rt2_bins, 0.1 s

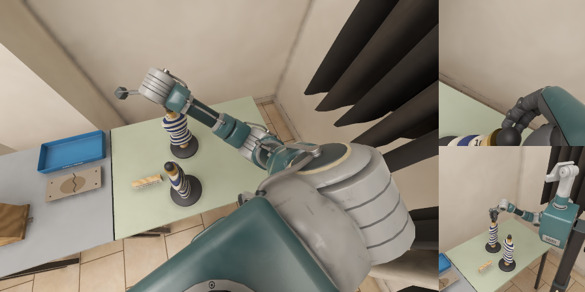R 565 -129 332, 1 1 -100, 91 -42 0, 20, tips 14 30 124, 24 65 125, 6 64 124, -10 41 57, -22 41 52. Base. Head -34 63. Camera 105 -38 853, 37 -25 -89, -57 -82 0

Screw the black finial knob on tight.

0 128 128 128 128 128 150 207 126 126 129 128 130 129 127 129 129 128 128 128 128 128 128 128 128 128 128 128
